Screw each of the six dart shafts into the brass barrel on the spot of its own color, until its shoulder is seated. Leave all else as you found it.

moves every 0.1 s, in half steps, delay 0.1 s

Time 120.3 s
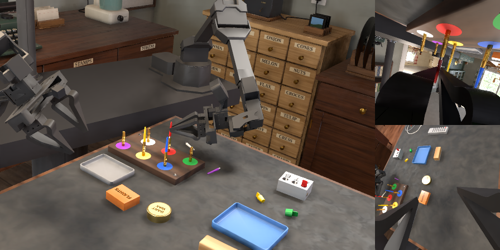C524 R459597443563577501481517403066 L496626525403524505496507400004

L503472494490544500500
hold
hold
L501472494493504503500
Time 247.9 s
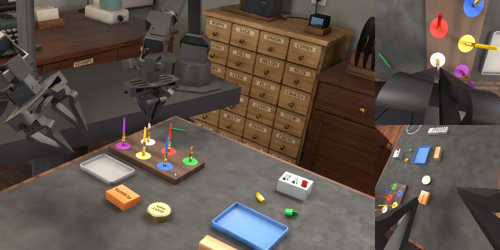C524 R459597443563578501481517403066 L484626533503600500420502440004

L501480492498634500500
L501480492498594500500
L501480492496540501510
L499480492494466501509
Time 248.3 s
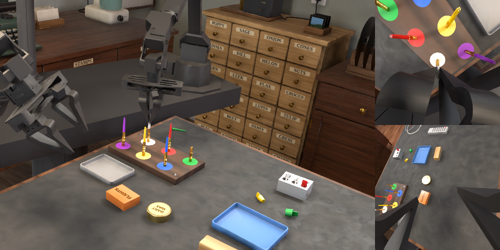C524 R459597443563578501481517403066 L484626533503600500400503507007

L499480492493410503500
L499480494491372503500
L499480494491362503500
L501480494491358503500
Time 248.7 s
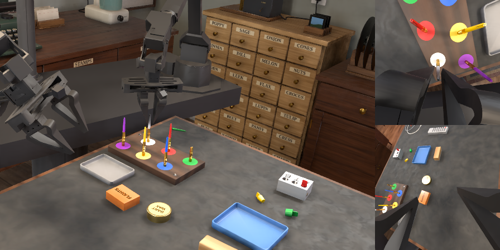C524 R459597443563577501481517403066 L484626533503600500410503457013

L501480492491360503500
L501480492491358503500
L501480492491358503500
L501480492491358503500
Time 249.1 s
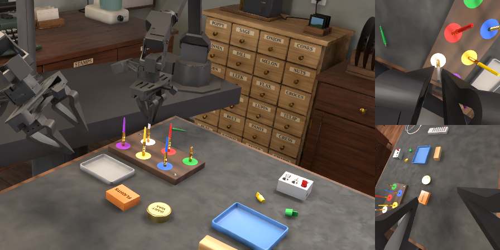C524 R459597443563578501481517403066 L484626533503600500473501404013

L499480492491358503500
L499480494491358503500
L499480494491358503500
L499480494491358503500
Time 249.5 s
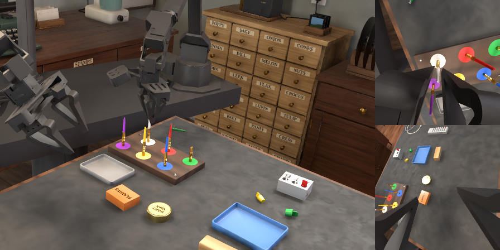C524 R459597443563578501481517403066 L484626533503600500555498416013

L499480494491358503500
L499480494491358503500
L499480494491358503500
L499480494491358503500
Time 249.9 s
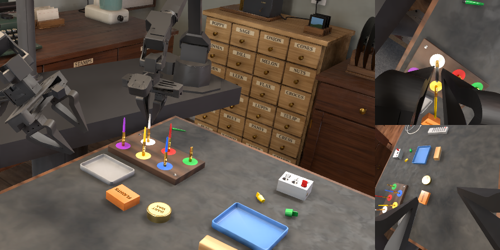C524 R459597443563578501481517403066 L484626533503600500599497487013

L499480494491358503500
L499480494491358503500
L499480494491360503500
L499480492491358503500
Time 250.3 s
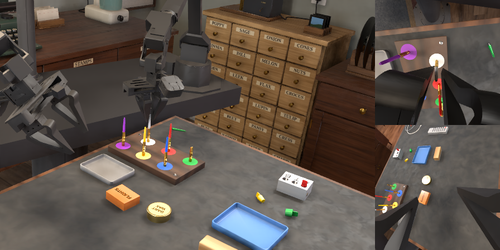C524 R459597443563578501481517403066 L484626533503600500575498566013

L497480491491358503500
L499480492491358503500
L499480492491358503500
L499480492491360503500
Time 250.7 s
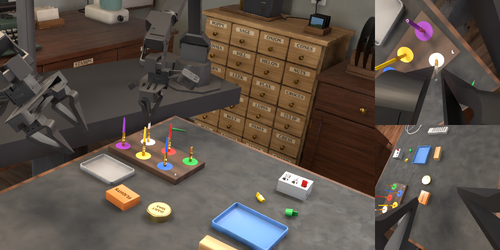C524 R459597443563578501481517403066 L484626534503600500499500600013

L497480491491358503500
L497480491489358502500
L497480491489366502500
L497480491491406503500
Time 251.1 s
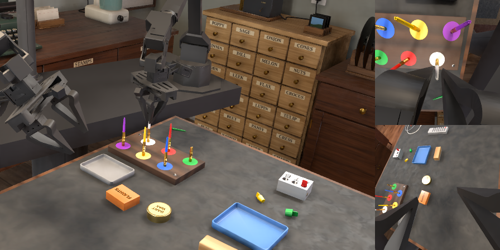C524 R459597443563577501481517403066 L484626534503600500424502565013

L497480491493452503500
hold
hold
L497480491496544501487
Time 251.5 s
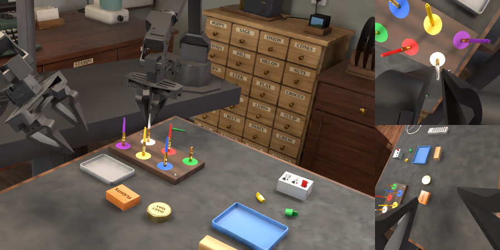C524 R459597443563578501481517403066 L484626534503600500408503540013

L499480492496592501500
L497480491498632500500
L497480491498640500500
L497480493498642500500
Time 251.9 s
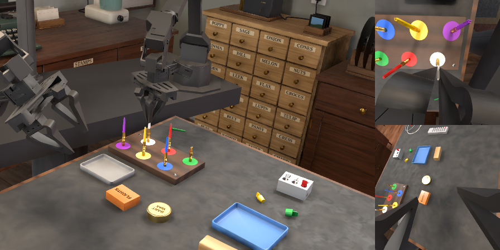C524 R459597443563577501481517403066 L485626533503600500441502581004

L495480493498642500500
L495480493498642500500
L495480495500642500500
L495480495500642500500
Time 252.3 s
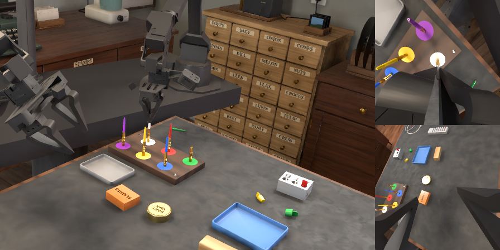C524 R459597443563578501481517403066 L485626533503600499522500598004

L495478495500642500500
L497478495500642500500
L497478495500644498500
L498478498500644498500
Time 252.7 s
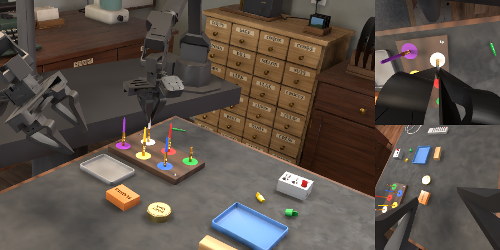C524 R459597443563577501481517403066 L484626533502600499588498548004

L498478498500642498500
L500478498500642498500
L500480498500642498500
L503480496500642498500
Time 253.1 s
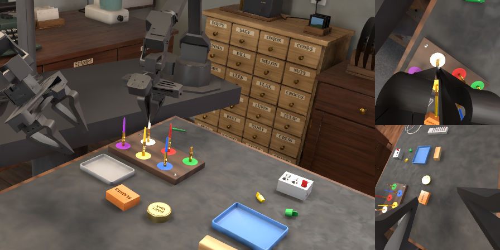C524 R459597443563578501481517403066 L484626533502600499593497465004

L503480496500642498500
L503480496500642498500
L503480496500640498500
L503480496500640498500
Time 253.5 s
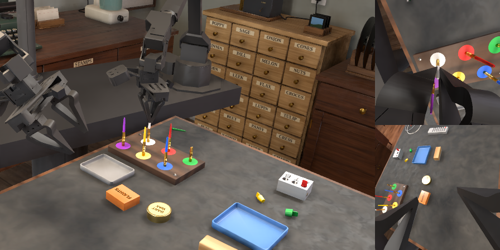C524 R459597443563577501481517403066 L484626533502600499534498406004

L503480496500640498500
L503480496500642498500
L503480494498642498500
L503480494498640498500
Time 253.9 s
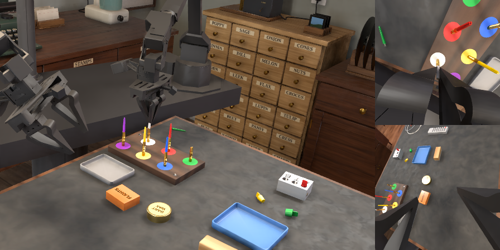C524 R459597443563578501481517403066 L484626533503600500452501412004

L503480492498640498500
L503480492498642500500
L503480492498634500500
L501480492498594500500
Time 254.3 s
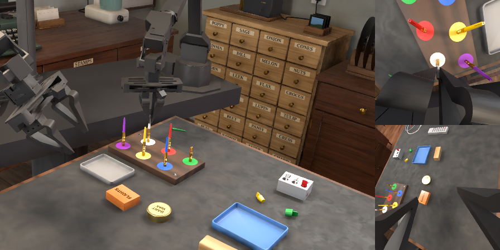C524 R459597443563578501481517403066 L484626533503600500402503479004

L501480492496540501510
L501480492494468501509
L499480492491410503500
L499480492491372503500
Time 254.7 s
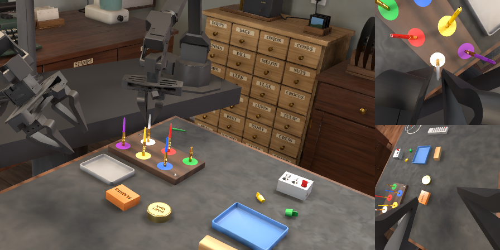C524 R459597443563578501481517403066 L484626533503600500400503495013

L499480492491362503500
L499480492491360503500
L499480492491360503500
L499480492491358503500
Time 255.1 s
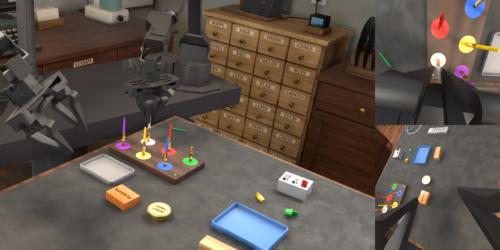C524 R459597443563578501481517403066 L484626533503600500435502424013

L499480492491358503500
L499480492491358503500
L499480492491358503500
L499480492491358503500
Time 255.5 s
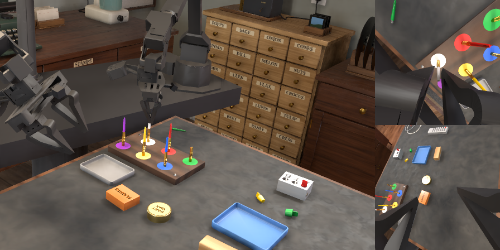C524 R459597443563578501481517403066 L484626533503600500515500401013

L499480492491358503500
L499480492491356503500
L499480492491358503500
L499480492491358503500
